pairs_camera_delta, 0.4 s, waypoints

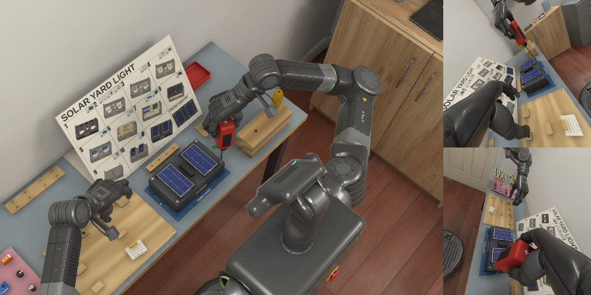R 4 -48 1519, -5 52 85, -95 25 -21, 35, tips 14 19 124, 24 69 125, 6 70 125, -10 43 56, -22 41 51. L -276 155 1466, 0 40 92, -52 78 -34, 64, tips 15 -7 125, 24 -86 126, 7 -87 125, -10 -40 66, -22 -39 60. Base. Camera 2347, 6 -50 -86

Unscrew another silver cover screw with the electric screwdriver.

R: position x=+0 y=+5 z=+6 rotation rx=+0.0 ry=+0.0 rz=-0.1 grip=-15 thumb thumb_x=+5 thumb_y=+47 thumb_z=-21 index index_x=-3 index_y=-25 index_z=-9 middle middle_x=-1 middle_y=-23 middle_z=-10 ring ring_x=+0 ring_y=+0 ring_z=+0 little little_x=+0 little_y=+0 little_z=+0 | L: position x=+0 y=+0 z=+0 rotation rx=+0.0 ry=+0.1 rz=+0.0 grip=-1 thumb thumb_x=+0 thumb_y=-1 thumb_z=+0 index index_x=+0 index_y=+1 index_z=+0 middle middle_x=-1 middle_y=+0 middle_z=+1 ring ring_x=+0 ring_y=+0 ring_z=+0 little little_x=+1 little_y=+0 little_z=-1 | base forward=+1 left=-1 turn_left=+0.0
